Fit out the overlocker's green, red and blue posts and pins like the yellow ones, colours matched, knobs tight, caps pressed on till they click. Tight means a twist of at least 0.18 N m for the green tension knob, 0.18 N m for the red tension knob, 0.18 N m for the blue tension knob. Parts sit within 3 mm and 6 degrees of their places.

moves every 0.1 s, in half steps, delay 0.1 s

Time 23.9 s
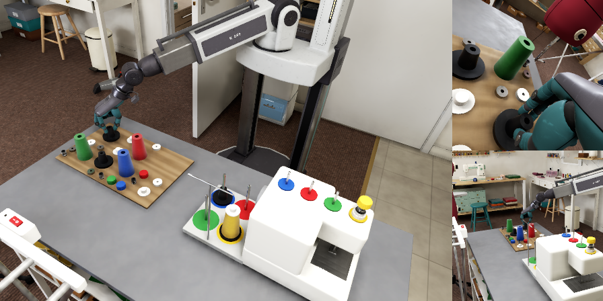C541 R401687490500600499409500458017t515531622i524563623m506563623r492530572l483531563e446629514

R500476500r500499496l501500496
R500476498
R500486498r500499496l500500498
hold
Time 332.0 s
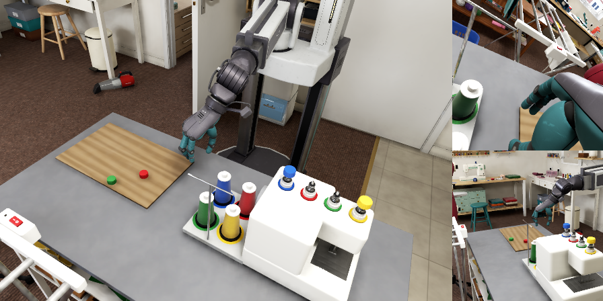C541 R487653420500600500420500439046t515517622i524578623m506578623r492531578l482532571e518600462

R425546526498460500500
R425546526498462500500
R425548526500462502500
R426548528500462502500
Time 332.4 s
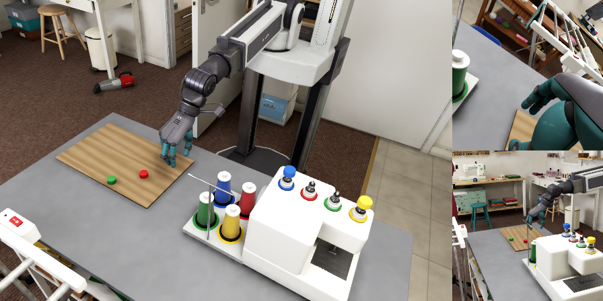C541 R471663426501600500441500419046t515517622i524578623m506578623r492531578l482532571e500608470

R428550527500466502500
R428550529500474500500
R430552529500486500500
R432554529
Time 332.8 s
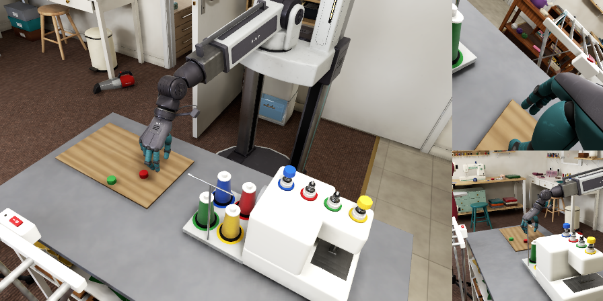C541 R455675432501600499460500408046t515517622i524578623m506578623r492531578l482532571e478619477

R436554530
R442552529
R452546525
R463538521
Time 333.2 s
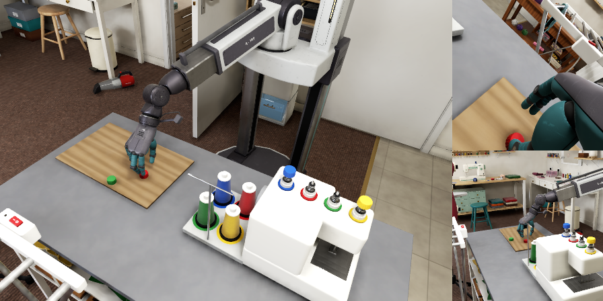C541 R443686438501600499461500408046t515517622i524578623m506578623r492531578l482532571e467628481

R478522512
hold
hold
hold
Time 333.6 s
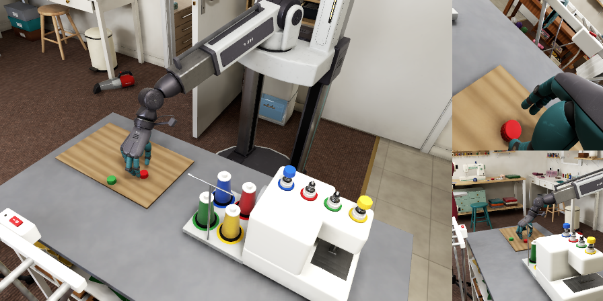C541 R440689440501600499461500408046t515517622i524578623m506578623r492531578l482532571e465631483

hold
hold
R500502500
R502502500
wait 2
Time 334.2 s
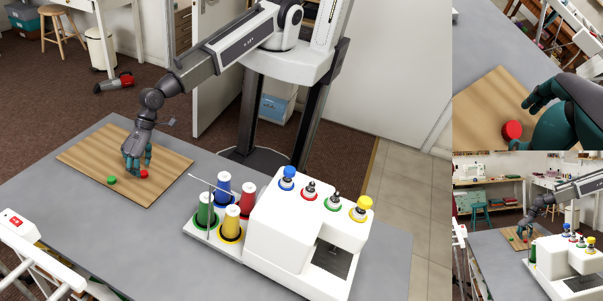C541 R441689440501600499460500408046t515517622i524578623m506578623r492531578l482532571e466631483

R498500498
R498502498
R500510500
R500518502
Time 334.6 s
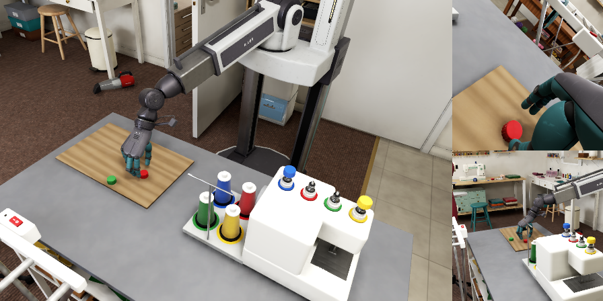C541 R441690440500600499460500408046t515517622i524578623m506578623r492531578l482532571e465631482

R500522502
R498522500
R498520500
R500518500
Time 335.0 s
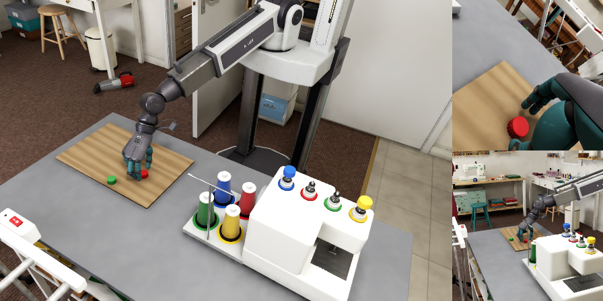C541 R441694440501600499460500408046t515517622i524578623m506578623r492531578l482532571e465635483

R500510500
hold
hold
Rt500503500i500497500m500497500
Rt500505500i500495500m500495500
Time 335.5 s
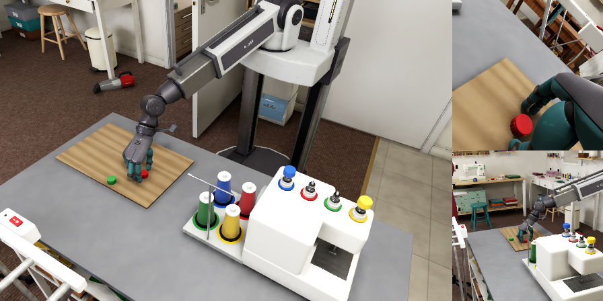C541 R441695440501600499460500408045t515517622i523577623m506578623r492531578l482532571e465636483

Ri500495500
Rt500504500i500495500m500495500
Rt500504500i500495500m500495500
Rt500504500i500495500m500495500
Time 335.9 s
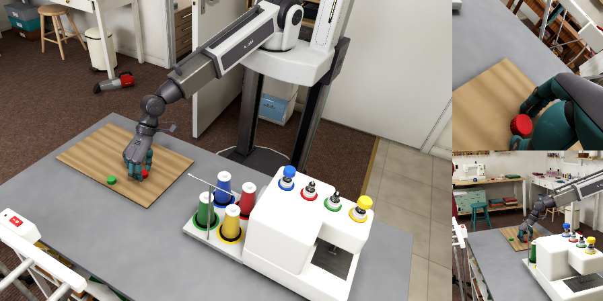C541 R441695440501600499460500408035t515522622i523571623m506572623r492531578l482532571e465636483

Rt500505500i500495500m500495500
Rt500505500i500495500m500495500
Rt500505499i500494499m500495500
Rt500500499i500499500m500495500
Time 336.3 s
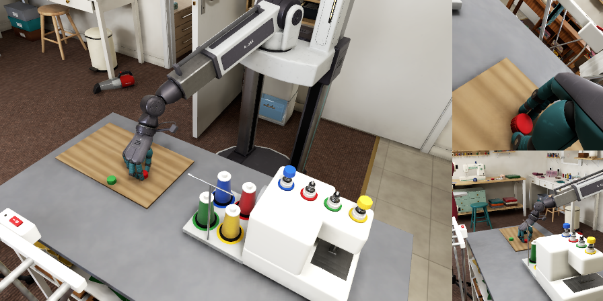C541 R441695440501600499460500408024t515526623i524565623m506566623r492531578l482532571e465636483

Rt500505498i500497499m500499499r500500499
Rt501511497i499496499m500498498r500499497l501500497
Rt501513497i499495499m500497498r500499496l502499496
Rr500499496
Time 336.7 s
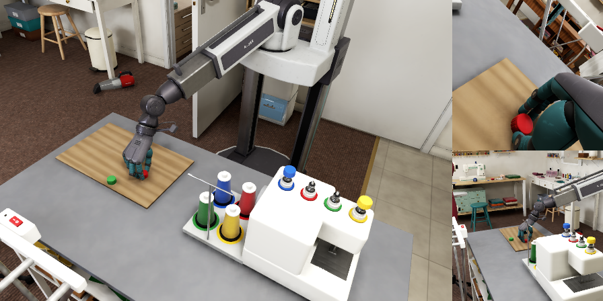C541 R441695440501600499460500408023t515528622i524565623m506566622r492531576l482532568e465636483

R500498500i499494499m500495498r500499496l502499496
R498492500r500499496l501499496
R498486498r500499496l501499496
R498482498r500499496l501499496
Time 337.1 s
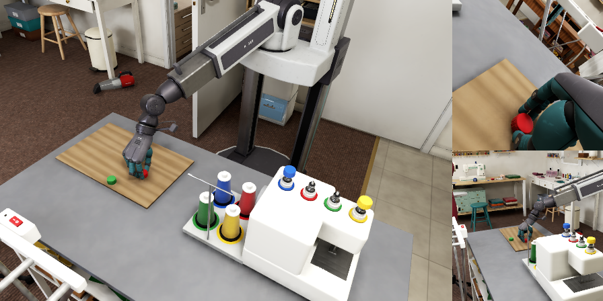C541 R441694440500600499460500408022t516528622i524565623m507566622r492529572l484530563e465635483

R500480500t501511497i499493499r500499496
R500476500r500499496l501500498
R500480500m499494499r500499496l500501498
hold
